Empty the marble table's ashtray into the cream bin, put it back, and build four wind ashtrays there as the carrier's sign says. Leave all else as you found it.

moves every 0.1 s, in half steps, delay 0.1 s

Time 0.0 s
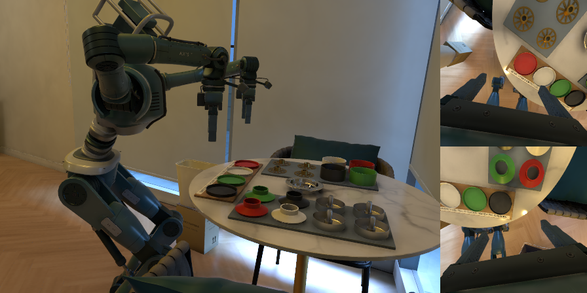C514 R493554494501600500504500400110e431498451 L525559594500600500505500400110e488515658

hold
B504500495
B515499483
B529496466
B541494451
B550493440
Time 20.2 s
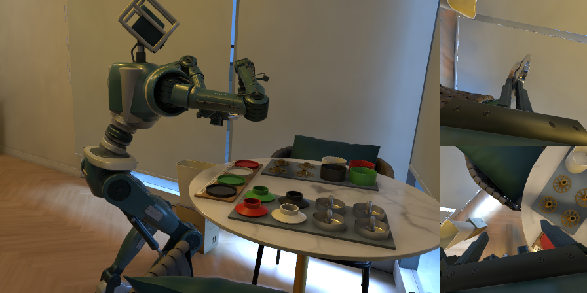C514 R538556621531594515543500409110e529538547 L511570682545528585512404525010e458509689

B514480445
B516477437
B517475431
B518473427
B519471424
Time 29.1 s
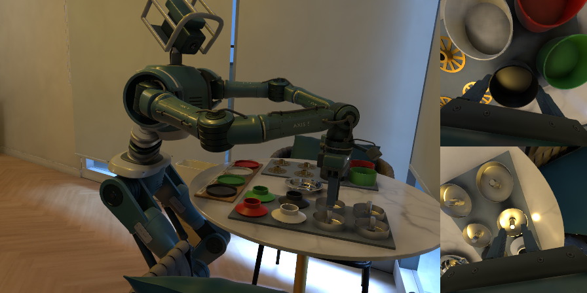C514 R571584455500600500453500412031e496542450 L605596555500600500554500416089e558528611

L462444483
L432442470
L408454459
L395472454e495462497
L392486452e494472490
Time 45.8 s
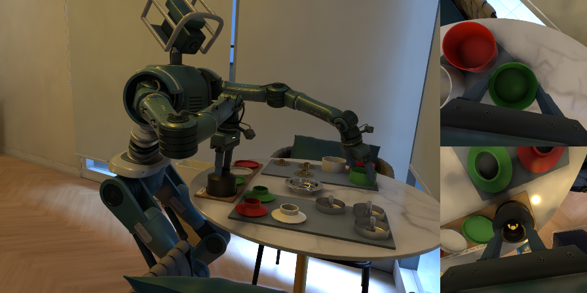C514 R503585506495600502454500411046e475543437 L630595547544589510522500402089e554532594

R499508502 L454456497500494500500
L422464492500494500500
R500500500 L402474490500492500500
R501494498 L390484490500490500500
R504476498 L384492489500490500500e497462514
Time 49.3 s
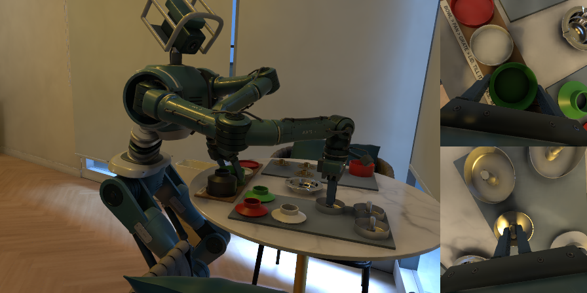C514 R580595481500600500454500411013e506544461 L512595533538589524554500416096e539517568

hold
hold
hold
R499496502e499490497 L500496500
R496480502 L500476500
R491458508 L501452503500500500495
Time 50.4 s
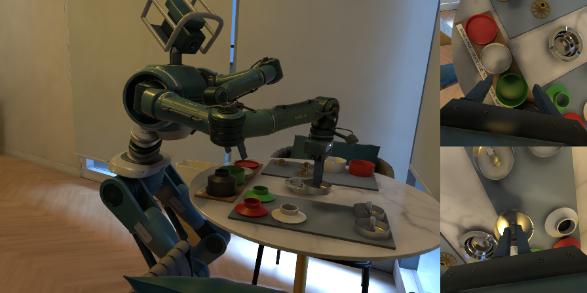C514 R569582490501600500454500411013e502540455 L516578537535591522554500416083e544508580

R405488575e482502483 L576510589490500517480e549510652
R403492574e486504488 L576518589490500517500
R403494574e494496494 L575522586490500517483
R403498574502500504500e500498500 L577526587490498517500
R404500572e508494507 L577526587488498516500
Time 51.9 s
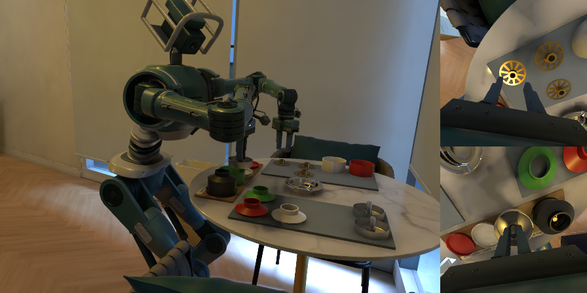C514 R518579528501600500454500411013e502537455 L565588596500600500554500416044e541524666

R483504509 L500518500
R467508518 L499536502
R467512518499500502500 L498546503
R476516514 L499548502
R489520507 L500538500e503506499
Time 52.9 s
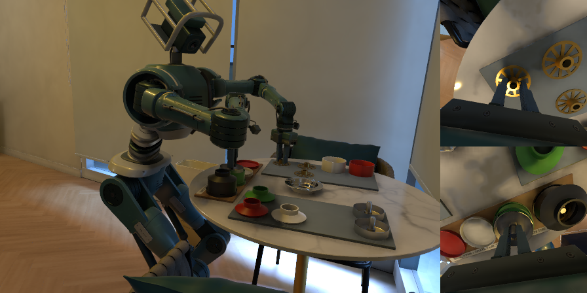C514 R511588532500600500454500411013e503542457 L565601596500600500554500416023e542528665

R500524500
R500516500500500500513 L500496500
L497480498
L492460491
L477446471
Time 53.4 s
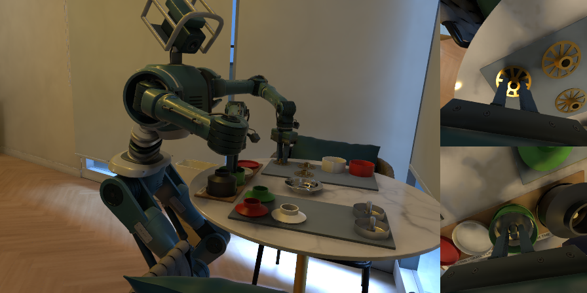C514 R511594532500600500454500411025e502545457 L565599596500600500554500416023e542528665

R501494498 L460444449
R501474498 L444454429
R503454495500496500519 L435466417e538474434
R518436473501488498500 L430478412e539472419
R533432445500480500540 L429484411
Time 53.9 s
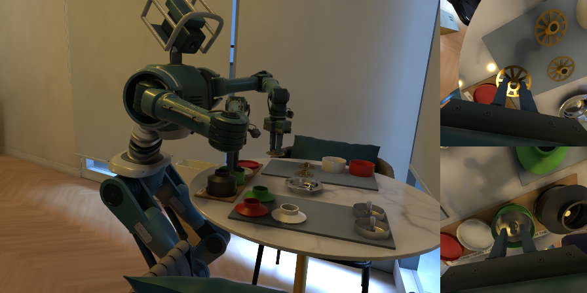C514 R512589531500600500455500411027e503543457 L553586581500600500554500416023e548522654

R549456418500474500500 L430490409
R559488400500472500500 L430494409
R560510398501472498500 L428496408
R555522407501474498500 L429498411
R544526426498480499500 L434500418e501494393
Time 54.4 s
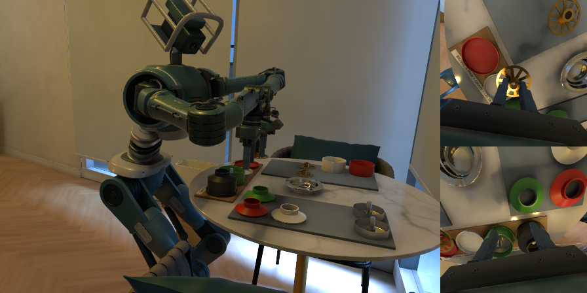C514 R525580510500600500476500403067e489537444 L534584556501600501554500416023e556518626

R532524447498486499500 L441500425e494492405
R518514473 L453500441e491496423
R505504491 L465500457e491498447
L482500478
L495500493
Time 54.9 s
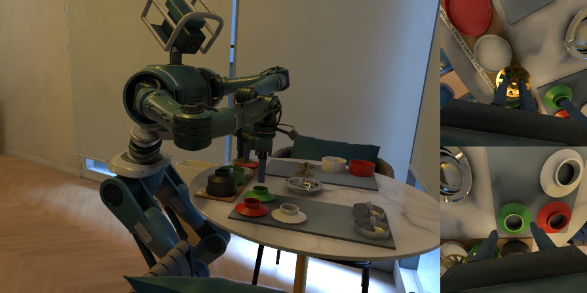C514 R532584497500600500487500401067e483539440 L520584538500600501554500416023e555517602

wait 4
L502500501
hold
L501500503
hold
hold
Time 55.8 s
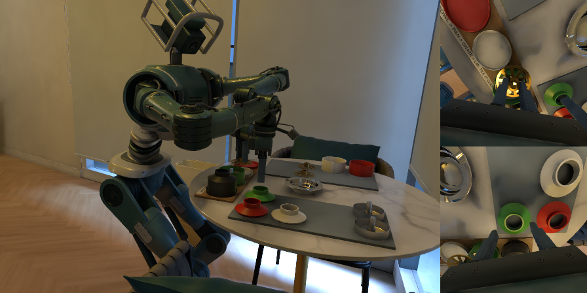C514 R532584498501600500486500401067e483539440 L519584537500600500554500416023e555517601

hold
L484502488
L466504478
L463506476
L470508480
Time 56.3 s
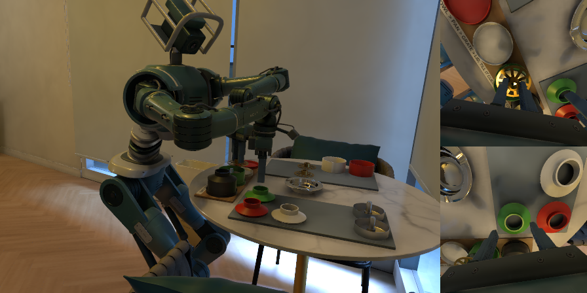C514 R532584498501600500486500401067e483539440 L515584534501600501554500416023e554517597

L479510488499500502500
R500504500 L486512492
R501516498 L495516497
R501530498 L498522499
R501540498 L500530500
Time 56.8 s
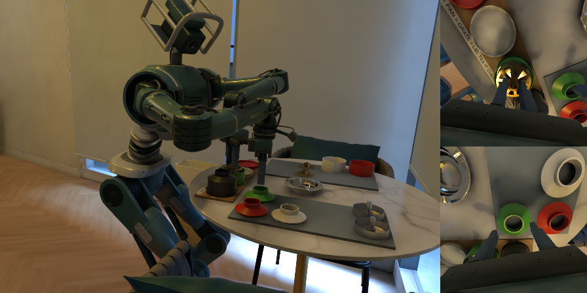C514 R532587497501600500486500401067e483540440 L511588532500600500554500416023e553519592

R501542498 L500536500
R500534500 L500530500
R500522500500500500469 L500518500500500500513
R500510500 L500508500
hold
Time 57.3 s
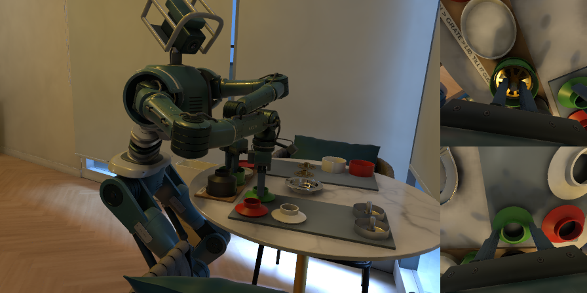C514 R532595497500600500486500401063e482544441 L511595532500600500554500416023e553523591

hold
R500500500
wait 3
L500496500
L500476500
R500498500 L502452501500500500507
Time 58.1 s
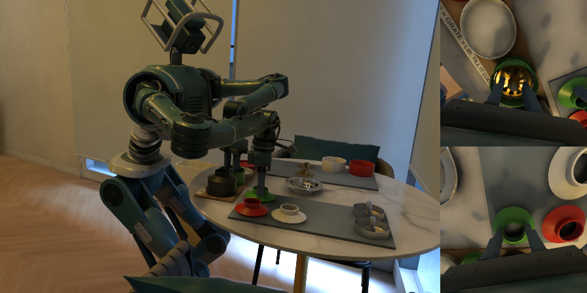C514 R532595497500600500486500401046e482544441 L511595532500600500554500416036e553523591

R500486500 L513426505
R502470501 L529408514500500500514
R500456504e505474499 L558416528
R497446510 L586438540500500500515
R489444528 L603466545
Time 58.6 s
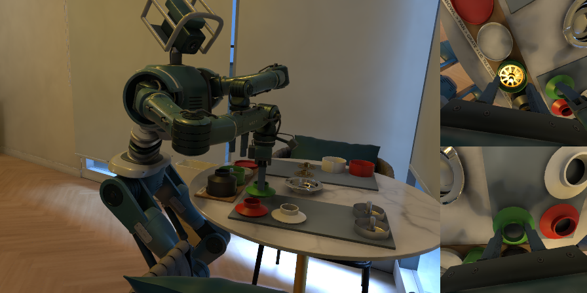C514 R532590497501600500486500401046e482541440 L517576535500600500554500416054e554513600

R480448551 L610486549501500498517
R473464568 L613500553
R468482576 L613508553500500500518
R467496578 L611514552e498514564
R469502574 L611518552501500498515
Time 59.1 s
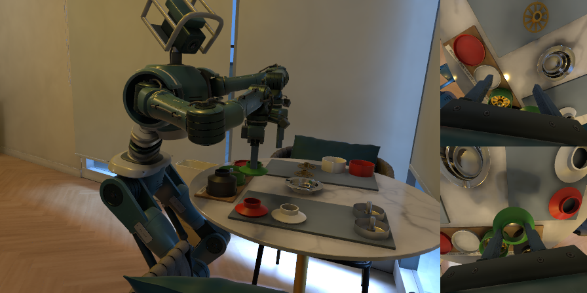C514 R526579512501600499486500401046e491537446 L547572549500600500554500416089e556516623

R473504568 L612520550501500498500
R476504558 L612522550
R481504545 L612524550
R486502533 L611524552
R492500518 L609522551
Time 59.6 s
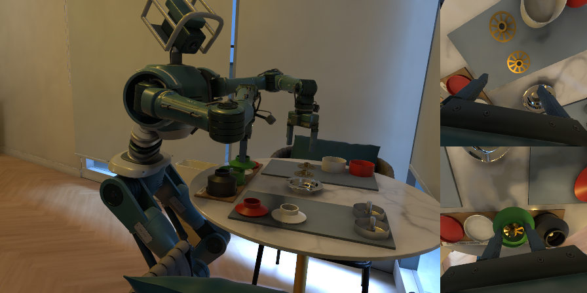C514 R519579529501600500486500401046e503538456 L577577563500600500554500416104e556521634

L608520548
L605518546
L598514542
L578508533
L556504523
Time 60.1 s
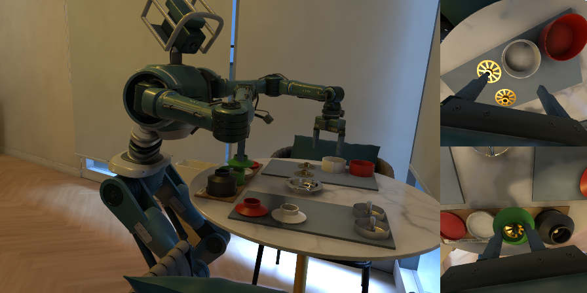C514 R518579531501600500487500401046e504538457 L606583577499600500554501416104e556525633

L531500511
hold
hold
hold
hold
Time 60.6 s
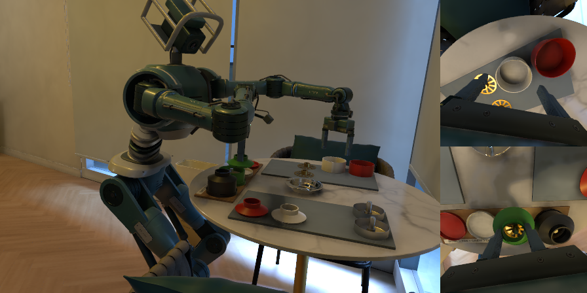C514 R518579531501600500487500401046e504538457 L613583580500600500554500416104e557526629

hold
R483504502 L500518500
R468508505 L501538498
R466512504 L500550500
R473516503501500503500 L500546500
R486520501 L500538500
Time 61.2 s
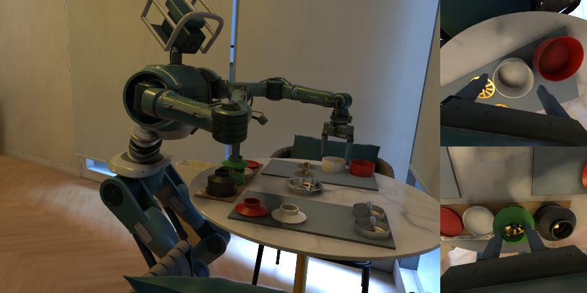C514 R513581531501600500487500401046e504539457 L613590580500600500554500416104e557529629

R496522500 L501526498500500500479
R500524500e498504499 L498514499
R500524500e497508501 L500504500e500496500
R500522500e497510501
R500524500
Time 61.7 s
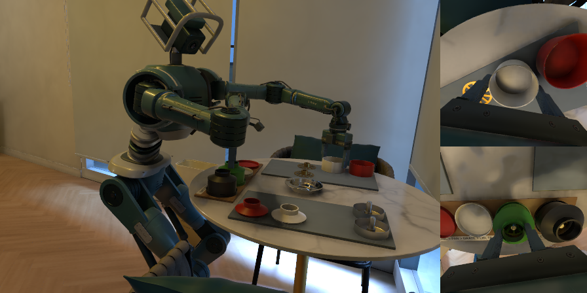C514 R511586532500600500487500401046e503541457 L613596580500600500554500416089e557532629

R500524500
R500520500
R500506500
R502490501
R502486501
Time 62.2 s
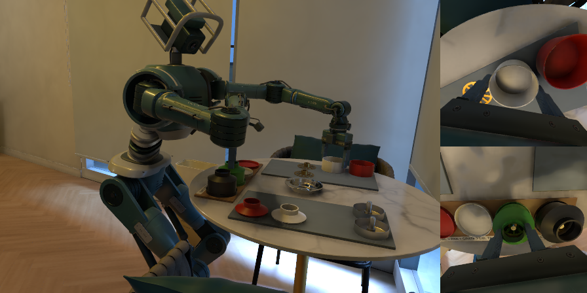C514 R511586532501600500487500401046e503541457 L613596580500600500554500416089e557532629

hold
hold
hold
R500504500 L494476499
R500510500500500500518 L481452496
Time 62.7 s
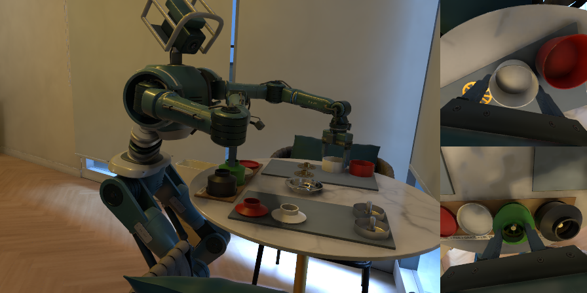C514 R512585532500600500486500401046e504540457 L613596580500600500554500416089e557532629

L447442488
L410450481
L385468476
R500496500 L374486474
R501476498498498499500 L370498474e489488531
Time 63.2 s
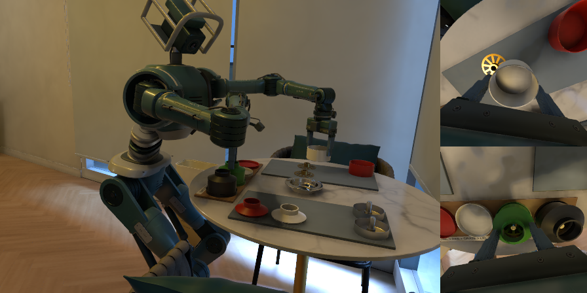C514 R511586532500600500486500401064e503541457 L592584575501600500554500416089e555525639

R507454492499498497495 L368504473e494488515
R530444471500498496500 L369510471
R556448447499498493495 L369514471
R573464429499496490500 L371514472
R581482418500496488494 L369514471
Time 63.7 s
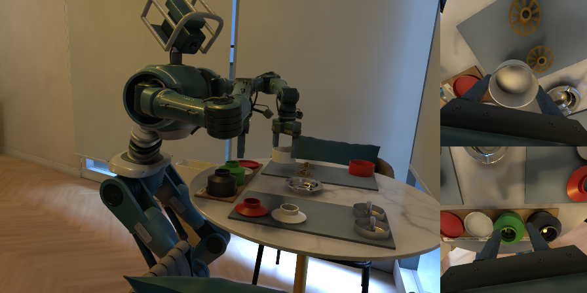C514 R518575526504600500488500401053e500534453 L561585568501600500554500416089e554523642

R586498413500496488500 L376514471
R587506412498494487494 L384512473e513496445
R587512412499494486500 L406506479
R587516412499494486494e468502479 L432502486
R589518413499494486500 L463502493
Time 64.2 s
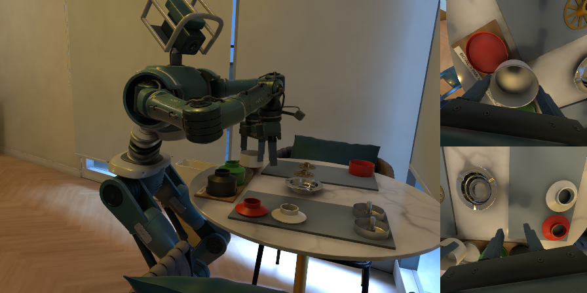C514 R543574500515599500493501400037e488535443 L528588561501600500554500416089e557523630

R589518413499496486496
R587520412499496486500
R587520412497494485500
R588520414497494485500
R588520414499494486500
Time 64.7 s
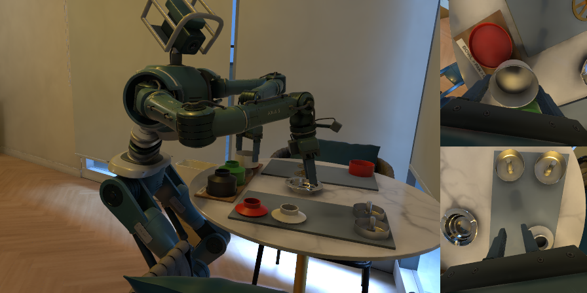C514 R566578476527596501499501400031e485537441 L525588560500600500554500416089e557523627

R589518413498496487500e525502517
R588516414498496487500
R585514420498496487500
R577512426497496489500
R562506439498498492500
